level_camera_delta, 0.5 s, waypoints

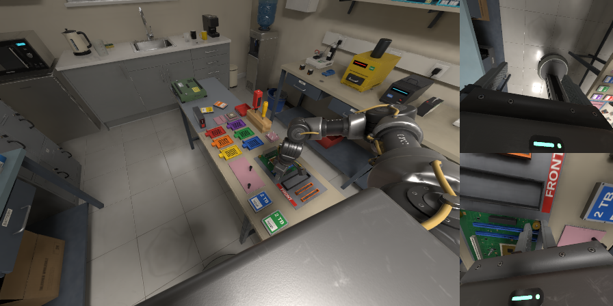R 244 660 406, 0 100 0, -64 0 -77, 20. L -549 267 155, 0 100 0, 92 0 39, 110. Base. Camera 704, 0 77 64, 100 0 0

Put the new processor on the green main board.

R495426470500484500500 L500500500 B500500500
